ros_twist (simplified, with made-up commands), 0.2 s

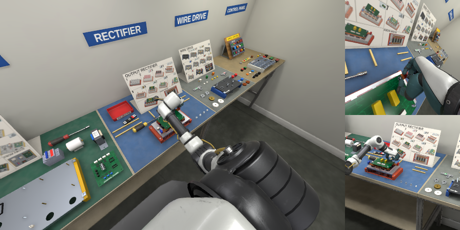R 505 -443 90, 5 -7 -100, 60 -79 8, 7, tips 17 31 107, 18 63 108, 6 43 74, -9 40 66, -21 39 60. Base. Head -39 48. Camera 53 -53 698, 52 -42 -75, -63 -77 0

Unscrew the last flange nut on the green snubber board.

twist: {linear: {x: 0.001, y: -0.001, z: -0.037}, angular: {x: 0.00, y: 0.00, z: 0.00}}
gripper: {position: 0.008}
thumb: {thumb_x: 0.000, thumb_y: 0.000, thumb_z: 0.000}
index: {index_x: 0.000, index_y: 0.000, index_z: 0.000}
middle: {middle_x: 0.000, middle_y: 0.000, middle_z: 0.000}
ring: {ring_x: 0.000, ring_y: 0.000, ring_z: 0.000}
little: {little_x: 0.000, little_y: 0.000, little_z: 0.000}
cmd_vel: {linear: {x: 0.000, y: 0.000}, angular: {z: 0.00}}
head: {pan: 0.00, tilt: 0.00}
